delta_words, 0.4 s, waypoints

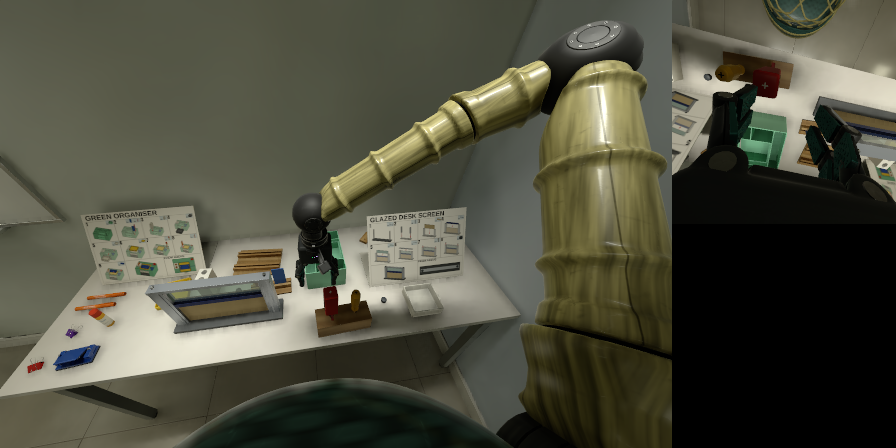R -53 535 379, -1 100 0, -100 -1 -7, 75. Base. Camera 825, 0 66 75, 100 0 0

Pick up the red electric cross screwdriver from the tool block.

R right 37 down 17 near 13 ccw 5 B500500500
